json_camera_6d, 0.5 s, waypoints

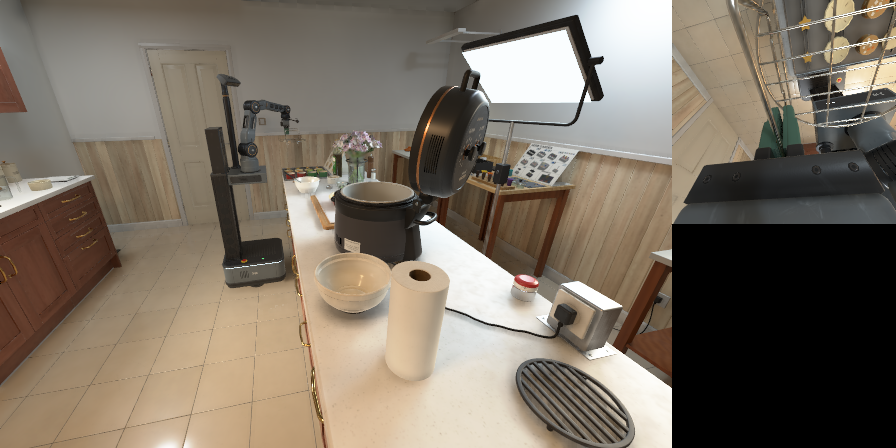R -430 -796 2446, 1 92 40, 19 39 -90, 4. Base. Camera 545, -1 -92 -40
{"arm": {"position": [-0.430, -0.796, 2.446], "rotation": [0.983, -0.086, 0.165, 0.186, 0.392, -0.901], "gripper": 0.004}, "base": [0.000, 0.000, 0.000]}

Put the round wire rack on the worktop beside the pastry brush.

{"arm": {"position": [-0.364, -0.685, 2.309], "rotation": [0.982, -0.092, 0.166, 0.189, 0.386, -0.903], "gripper": 0.000}, "base": [0.000, 0.000, -0.001]}
